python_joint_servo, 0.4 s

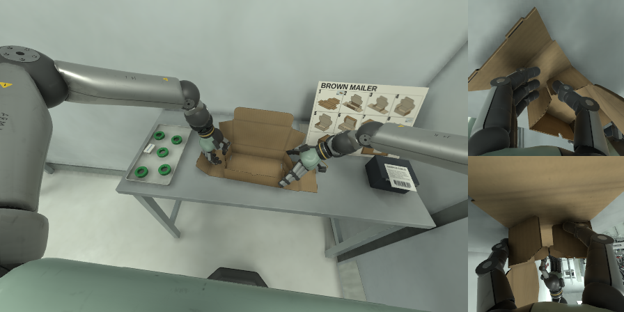R joints 88 49 -115 91 -31 30 -35, 562 -138 34, 1 70 -71, -100 6 4, 126, tips 0 -68 145, 23 36 147, 0 85 142, -23 93 136. L joints 102 31 -121 95 -50 7 -74, 584 120 45, 12 -23 -97, 64 -73 25, 20, tips 0 20 145, 23 -18 146, 0 -18 147, -23 -18 146. Torso joints 698. Base. Camera 130 9 618, 62 7 -78, 12 -99 0
right.servo_j([1.540, 0.850, -2.006, 1.582, -0.533, 0.519, -0.619])
right.gripper.move(0.126)
right.move_thumb(0.000, -0.068, 0.145)
right.move_index(0.023, 0.036, 0.147)
right.move_middle(0.000, 0.085, 0.142)
right.move_ring(-0.023, 0.093, 0.136)
left.servo_j([1.776, 0.543, -2.104, 1.663, -0.868, 0.124, -1.295])
left.gripper.move(0.020)
left.move_thumb(0.000, 0.020, 0.145)
left.move_index(0.023, -0.018, 0.146)
left.move_middle(0.000, -0.018, 0.147)
left.move_ring(-0.023, -0.018, 0.146)
torso.move(0.698)
base.move(0.000, 0.000, 0.000)

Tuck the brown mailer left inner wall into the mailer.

right.servo_j([1.530, 0.847, -2.009, 1.581, -0.524, 0.515, -0.631])
right.gripper.move(0.125)
right.move_thumb(0.000, -0.065, 0.149)
right.move_index(0.023, 0.037, 0.147)
right.move_middle(0.000, 0.084, 0.141)
right.move_ring(-0.023, 0.091, 0.137)
left.servo_j([1.776, 0.536, -2.103, 1.659, -0.870, 0.127, -1.295])
left.gripper.move(0.024)
left.move_thumb(0.000, 0.025, 0.146)
left.move_index(0.023, -0.018, 0.147)
left.move_ring(-0.023, -0.017, 0.147)
